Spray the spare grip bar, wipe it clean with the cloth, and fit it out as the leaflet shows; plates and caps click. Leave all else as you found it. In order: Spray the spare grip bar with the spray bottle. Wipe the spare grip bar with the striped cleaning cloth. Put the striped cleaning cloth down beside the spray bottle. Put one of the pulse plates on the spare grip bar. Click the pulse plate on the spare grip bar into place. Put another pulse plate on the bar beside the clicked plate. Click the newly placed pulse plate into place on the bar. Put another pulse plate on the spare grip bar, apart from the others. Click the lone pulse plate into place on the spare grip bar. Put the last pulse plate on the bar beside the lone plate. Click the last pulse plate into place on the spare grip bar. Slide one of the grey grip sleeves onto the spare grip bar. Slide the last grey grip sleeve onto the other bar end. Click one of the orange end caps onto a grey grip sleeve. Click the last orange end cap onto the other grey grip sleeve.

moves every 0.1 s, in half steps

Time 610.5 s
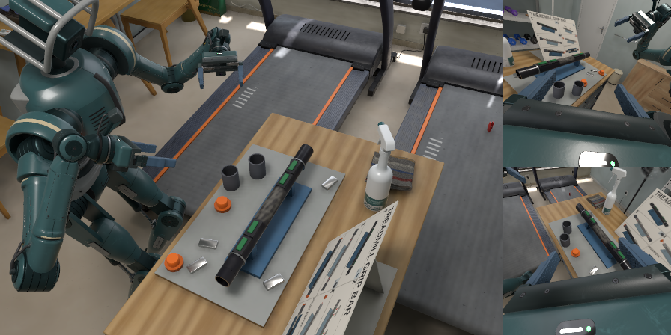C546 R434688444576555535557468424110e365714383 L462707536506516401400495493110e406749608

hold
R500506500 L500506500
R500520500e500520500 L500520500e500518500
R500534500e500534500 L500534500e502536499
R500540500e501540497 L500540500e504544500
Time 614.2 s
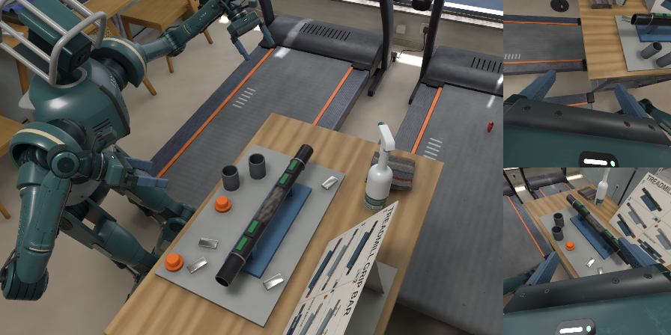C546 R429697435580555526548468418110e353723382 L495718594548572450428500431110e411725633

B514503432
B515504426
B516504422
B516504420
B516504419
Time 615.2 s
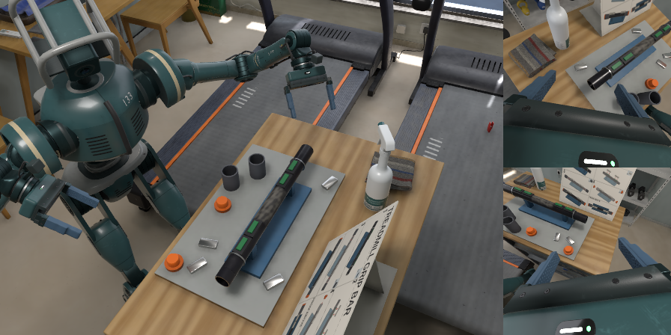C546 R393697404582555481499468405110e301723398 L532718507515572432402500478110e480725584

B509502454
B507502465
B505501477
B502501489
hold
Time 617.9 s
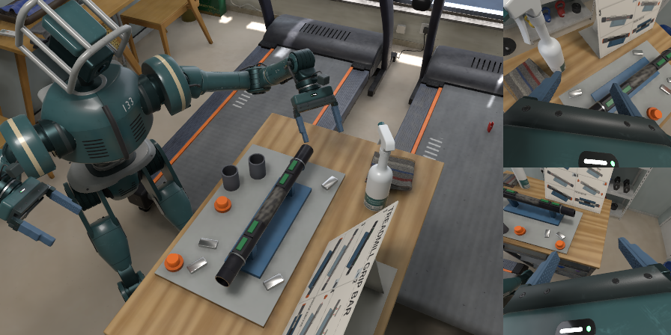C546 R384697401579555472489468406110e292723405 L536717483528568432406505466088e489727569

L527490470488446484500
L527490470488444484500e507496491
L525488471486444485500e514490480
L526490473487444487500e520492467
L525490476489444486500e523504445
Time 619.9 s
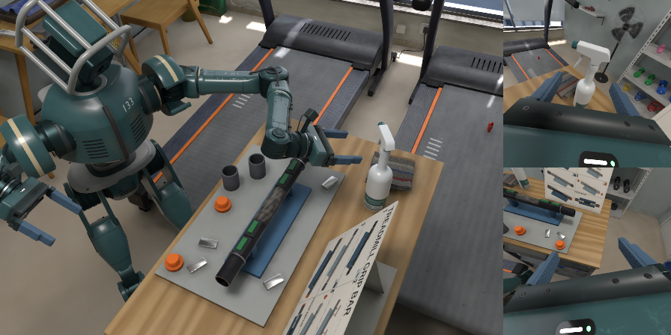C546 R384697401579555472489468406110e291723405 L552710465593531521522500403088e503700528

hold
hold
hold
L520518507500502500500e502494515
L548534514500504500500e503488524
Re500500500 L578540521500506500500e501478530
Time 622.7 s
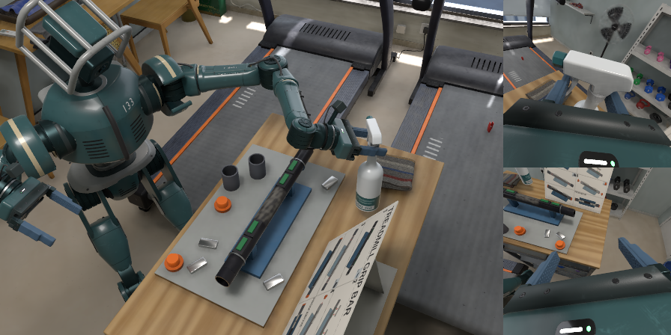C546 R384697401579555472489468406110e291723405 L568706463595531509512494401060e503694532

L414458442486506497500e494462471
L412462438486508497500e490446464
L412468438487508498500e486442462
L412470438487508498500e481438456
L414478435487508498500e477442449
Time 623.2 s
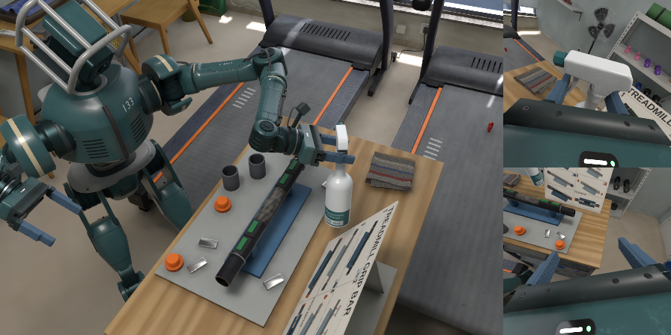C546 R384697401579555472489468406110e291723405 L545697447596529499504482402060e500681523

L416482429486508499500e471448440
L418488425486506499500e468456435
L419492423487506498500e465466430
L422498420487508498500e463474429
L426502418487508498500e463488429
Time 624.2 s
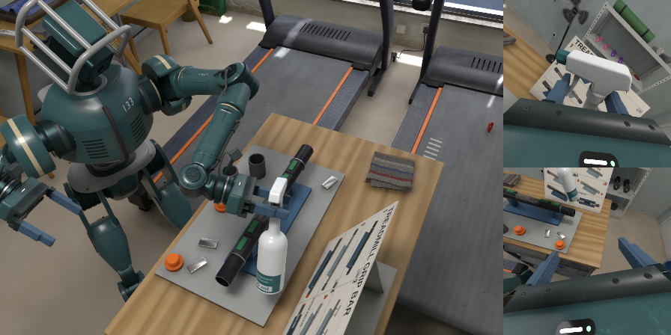C546 R384697401579555472489468406110e291722405 L506698405595524480490461408060e479670486

L438520411486508499500e445532431
L440524410487510498500e440534434
L442526411486510497500e434540437
L446526413487508498500e429542442
L450522420487508498500
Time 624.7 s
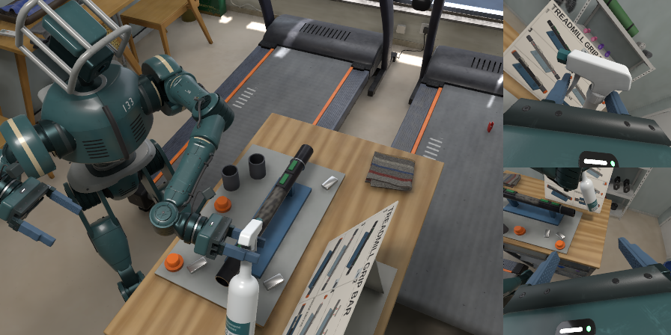C546 R384697401579555472489468406110e291722405 L491704382594519471483452414060e462680468

L460518437490506499500
L472512456493504500500
L487504478495504499500
L495500491
hold
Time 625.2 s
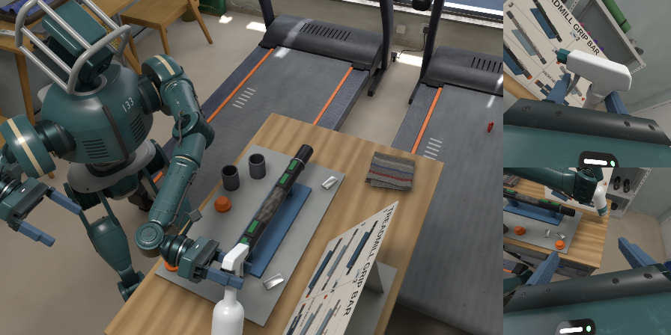C546 R384697401579555472489468406110e291723405 L484707371593517467480448417060e451687462

L501498502498500501500
hold
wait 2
L500496500496500500490
L500496500496500500490
L498498501498500501490
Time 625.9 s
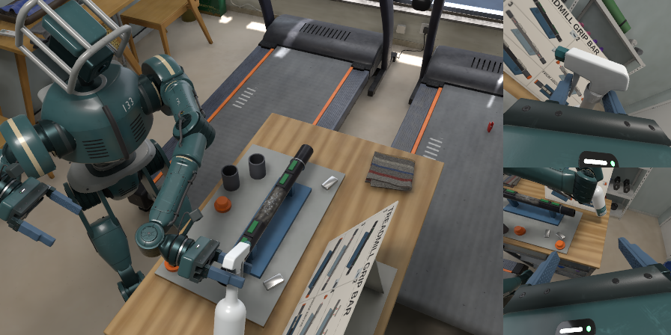C546 R384697401579555472489468406110e291723405 L484707371593517466480447418052e452687462

L498498501498500501490
L498498501498500501490
L500498500498500501490
L500498500498500501490
hold
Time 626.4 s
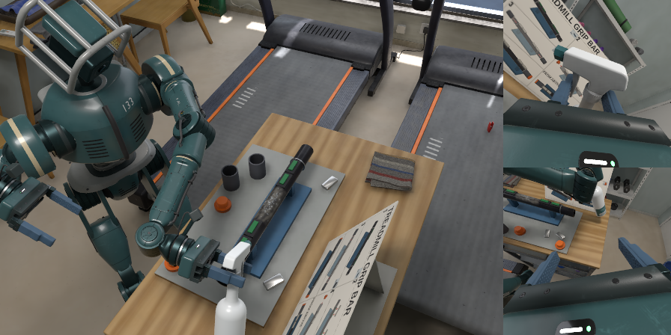C546 R384697401579555472489468406110e291723405 L484707371593517467480447417049e452687462

hold
L515488529500496500500
L531478560504494500500
L551466593509490499500
L557464608510488501500
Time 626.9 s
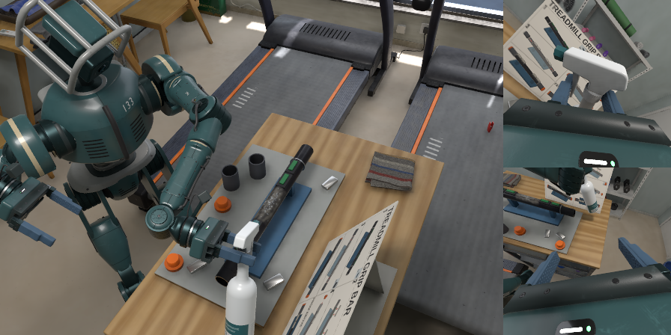C546 R384697401579555472489468406110e291723405 L490704382594518470483451414049e462680468

L561462615510486501500
L564466615512486500500
L567470613511486498500e557446580
L572474613512486500500e546444585
L575478611512486500500e547460586
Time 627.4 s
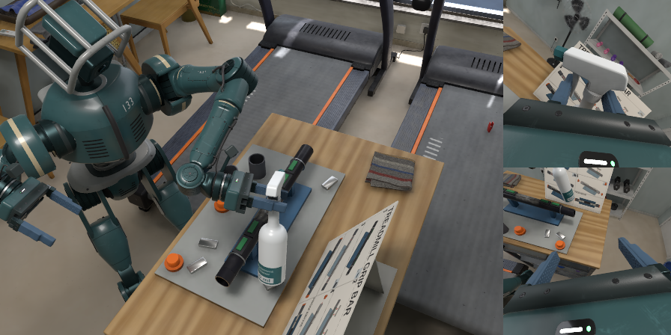C546 R384697401579555472489468406110e291723405 L508696414596521485493463407049e479667489

L577486610512486500500e548478588
L584494606512488500500e545488587
L586502602512488500500e541498585
L591510597512486500500e537506578
L593520589512488500500e536520572
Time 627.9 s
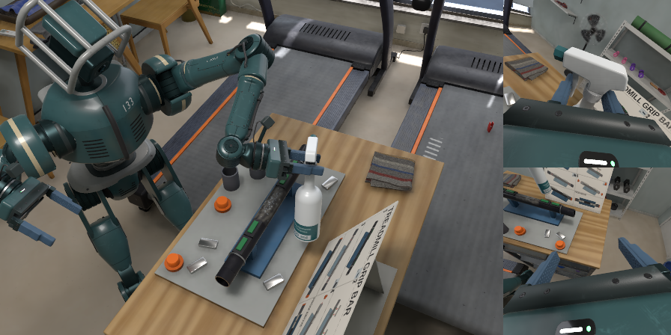C546 R384697401579555472489468406110e291723405 L531697441597522498504475403049e491664511

L597528582512488500500e533530564
L599536576512488500500e527532554
L601540572512488500500e521528543
L601542568513488499500e517528536
L602542565513488499500e514528524
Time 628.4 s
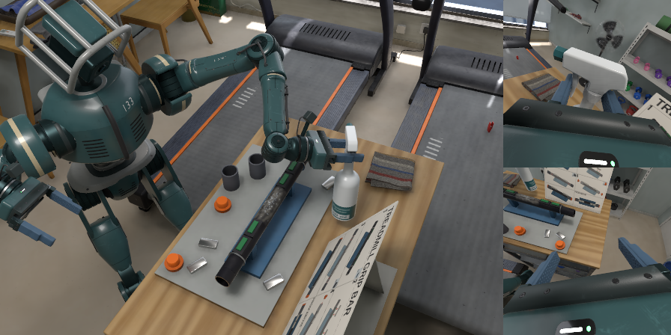C546 R384697401579555472489468406110e291723405 L558707460597521512515486402049e498672524

L602544558512490500500e515536517
L598540547510492501500e513538506
L588538534505494501500
L557526517503498501500
L529512506
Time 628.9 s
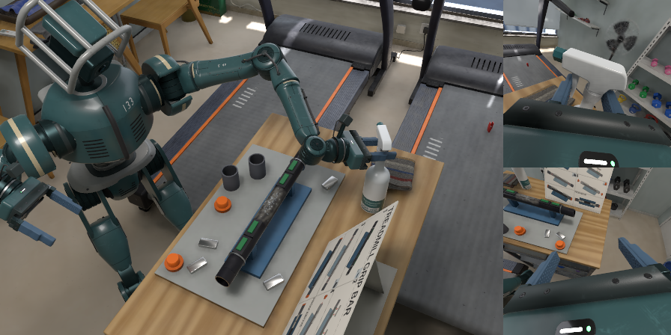C546 R384697401579555472489468406110e291723405 L579716469596520519521493402049e500680526

L510508501
hold
hold
hold
L501510497502500499540
L501510497502500499540
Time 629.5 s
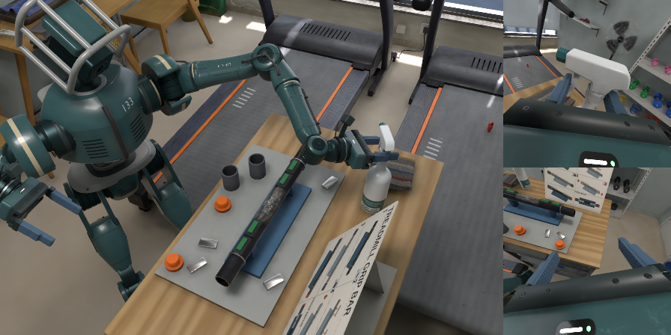C546 R384697401579555472489468406110e291723405 L580716470596520519521494402063e500681525

L499508498500500500540
L499506498498500501530
hold
L499500498
hold
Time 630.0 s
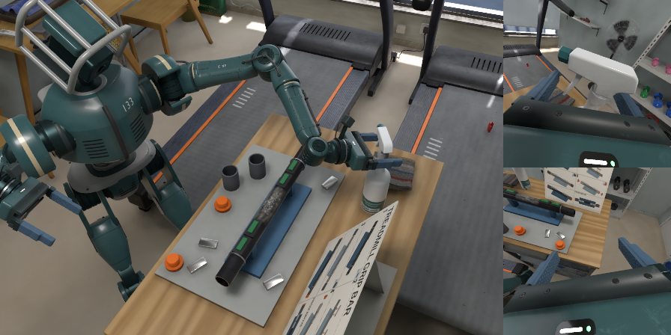C546 R384697401579555472489468406110e291723405 L580717469596520519521493402098e500681525

L499500498
hold
hold
hold
hold
hold
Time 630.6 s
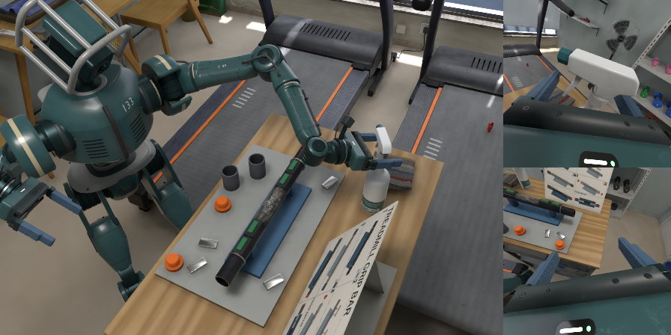C546 R384697401579555472489468406110e291723405 L580717469596520519521493402098e500681525

L466500494
L429500486
L397494480e495480499
L387490479e492476491
L405478482
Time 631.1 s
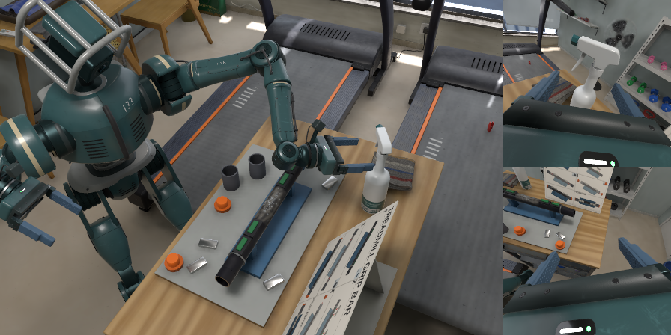C546 R384697401579555472489468406110e291723405 L558716465596520518520493402098e500678525

L437470488
L471476494
hold
hold
L500500500
hold
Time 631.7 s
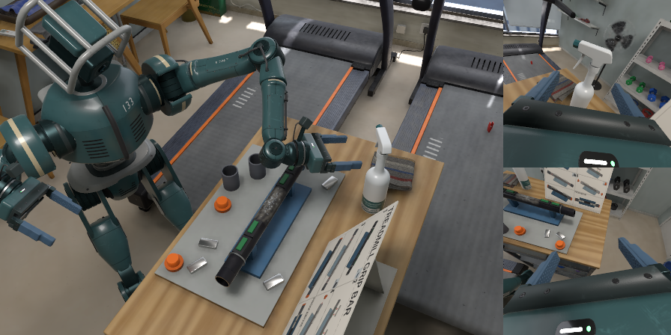C546 R384697401579555472489468406110e291722405 L553712464596520519521493402098e499675525

Le506516506
Le512532512
Le514542515
Le512542512
Le510542513
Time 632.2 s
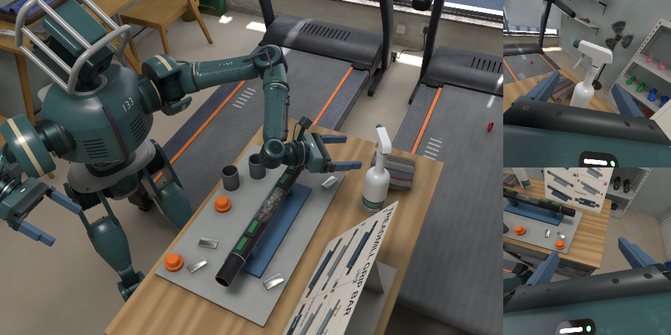C546 R384697401579555472489468406110e291723405 L552712464596521519521493402098e501683527

Le508538509
L501500502
hold
hold
hold
L501508525503510505482e501494541
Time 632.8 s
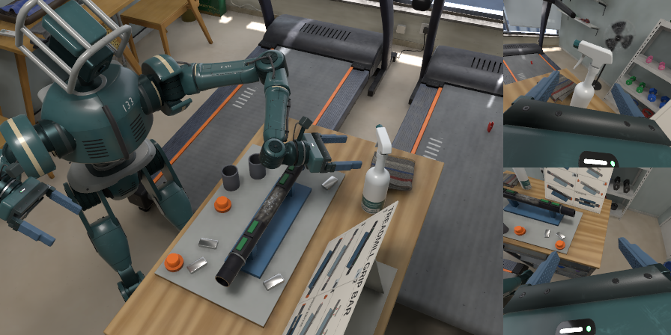C546 R384697401579555472489468406110e291723405 L552712464596520519521493402098e502688528

L502520555505522513500e500498591
L505532583506530522500e493512637
L506540592506534526500
L518548589506536526500
L533554583508538525500
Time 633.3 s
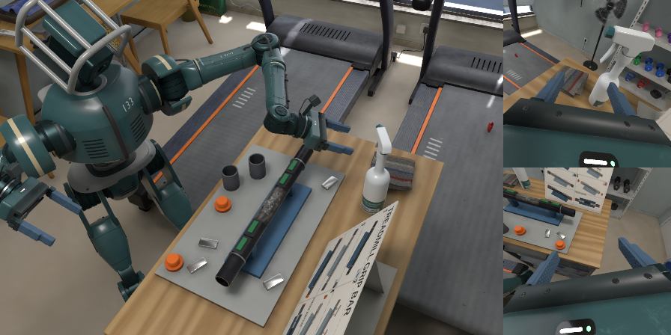C546 R384697401579555472489468406110e291723405 L555722485591540493492501400080e498692561

L552560572508538525500
L562564561508538525500
L569566550508538525500
L571564541508536525500
L562552530505530520500
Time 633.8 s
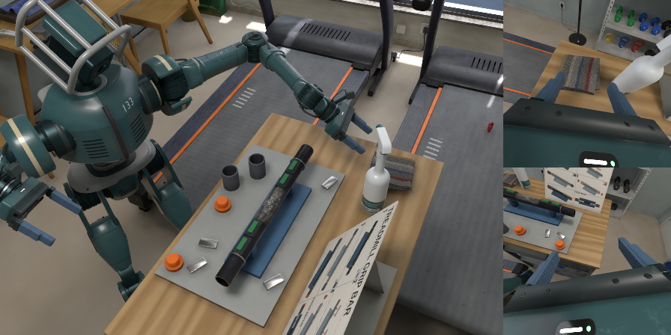C546 R384697401579555472489468406110e291723405 L570738499575559470462502408080e489701579

L548538522502524515500
L525520511502514508500
L509506504502504503500
hold
hold
hold
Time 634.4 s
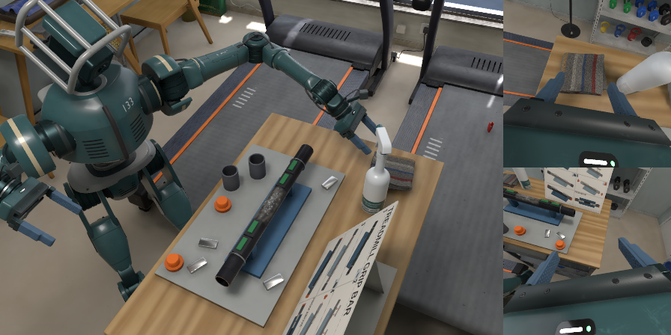C546 R384697401579555472489468406110e291722405 L577743502567565464452500412080e490700578

hold
hold
L522518489
L543538479
L562562468
L567576465
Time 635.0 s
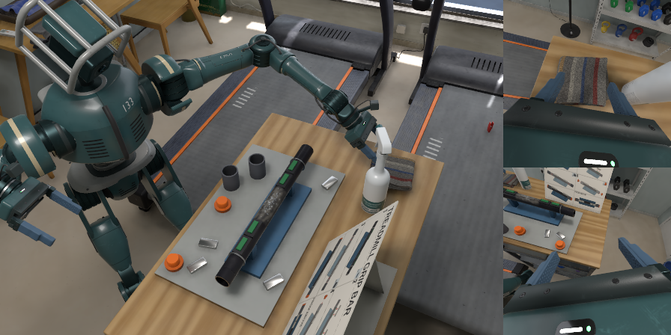C546 R384697401579555472489468406110e291722405 L586752497567565464452500412080e495698569

L555582472e535502414
L535578484e523508433
L518556494e510510459
L506532499500500500460e503510482
L500514500500500500490e500508496
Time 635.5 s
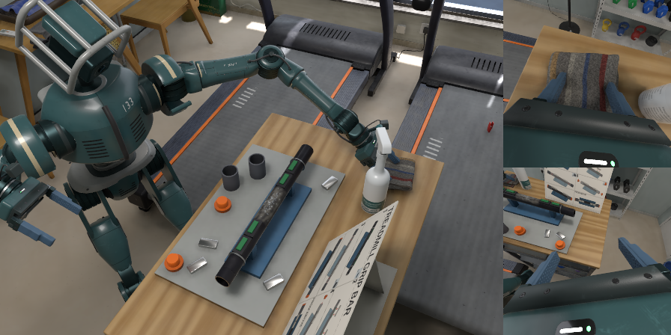C546 R384697401579555472489468406110e291722405 L593765493567565463452500412071e500700555

L499508503500500500490
L499508503501500502490
L499508503501500502490
L500508500501500502490
L499508503501500502490
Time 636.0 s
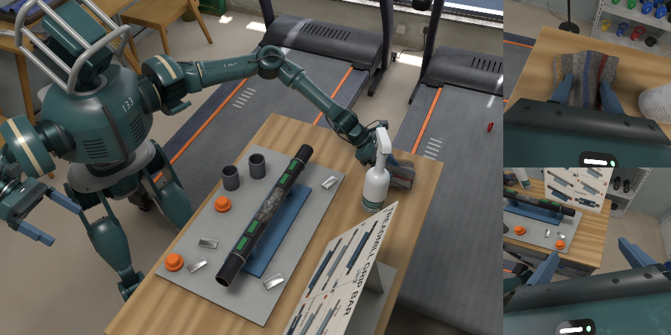C546 R383697401579555472489468406110e291723405 L593765493567564463452500412051e500700555

L499508503501500502490
L499508503501500502490
L498508501501500502490
L498508501501498502490
L499508503501498502490
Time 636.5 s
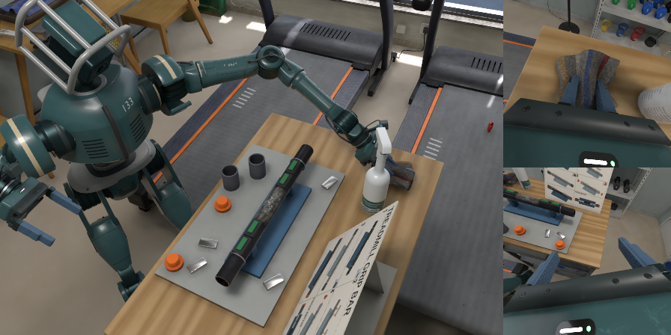C546 R384697401579555472489468406110e291723405 L593765493567564463452500412027e500700555

L499508503501500502490
L499508503501500502490
L499508503501500502490
L498508501501500502490
L498508501501500502490
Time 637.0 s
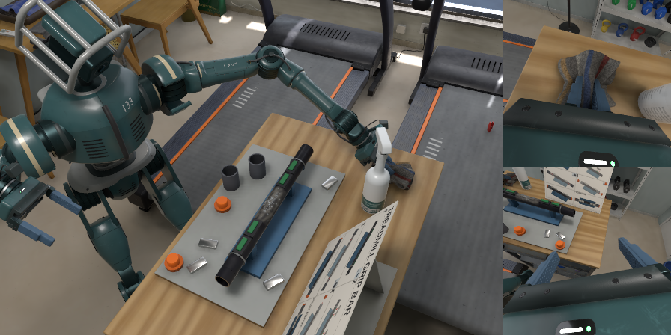C546 R384697401579555472489468406110e291722405 L593765493567564463452500412018e500700555

L498508501501500502491
L499508503501500502491
L499508503501500502491
hold
L497504502
L481484511
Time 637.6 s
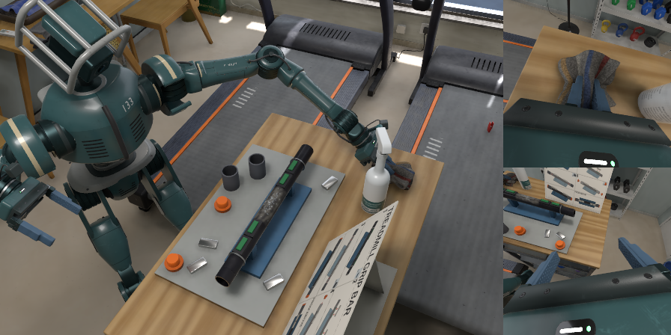C546 R384697401579555472489468406110e291722405 L593765493567564463452500412017e500700555

L461458521
L439430522501504502500
L422414518501508502500
L414408512503510501500
L409410503504512502500
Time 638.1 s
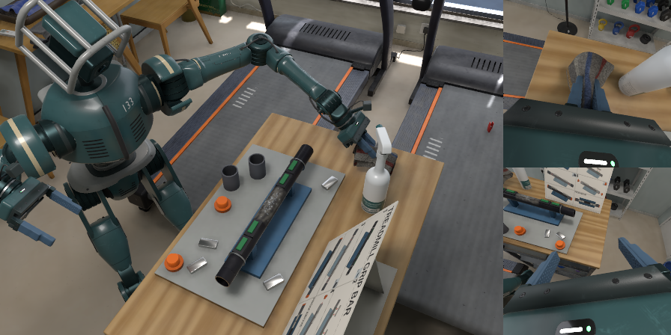C546 R384697401579555472489468406110e291722405 L577748498565565461449500414017e492700575

L406412495502512503500
L403416490502514503500
L402418484501514502500
L400422476501512502500
L399430467502512503500
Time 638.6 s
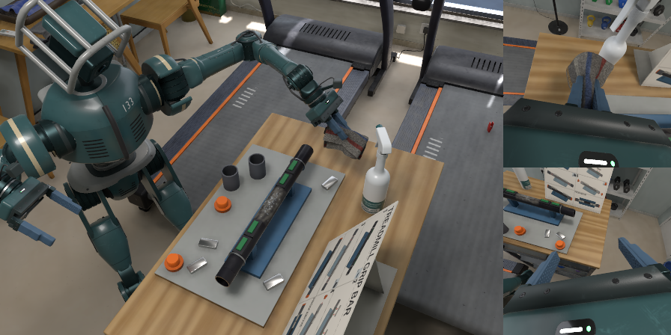C546 R384697401579555472489468406110e291722405 L555729496560567456441500419017e484703585

L396438457502514503500
L396448446502514503500
L396460434504514502500
L399476420503514501500
L404492413501514502500
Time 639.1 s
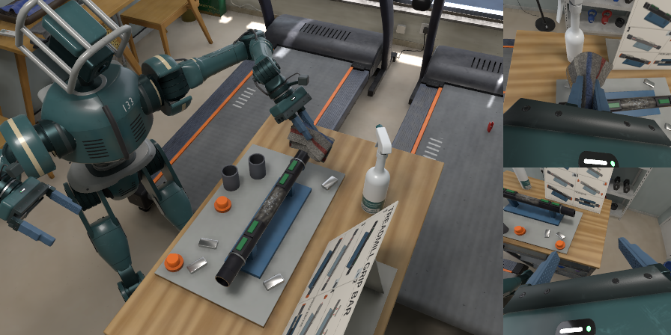C546 R384697401579555472489468406110e291722405 L526715481554569452433501426017e489699579

L409510410502514503500e537462434
L415526411502514503500e536458427
L424550419501512502500
L439576432501510502500
L461590458
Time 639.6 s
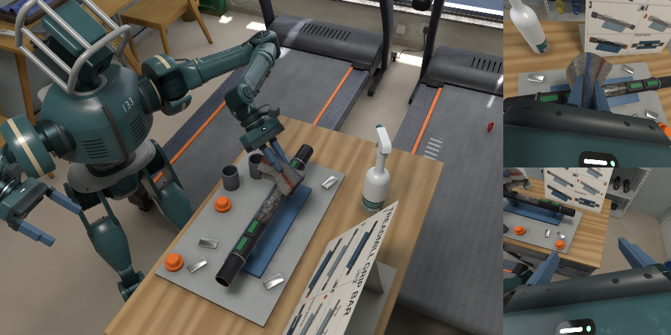C546 R384697401579555472489468406110e291722405 L505724459548571448426501433016e498691560

L482588481
L493564497498504501500
L500534500
L501516502
hold
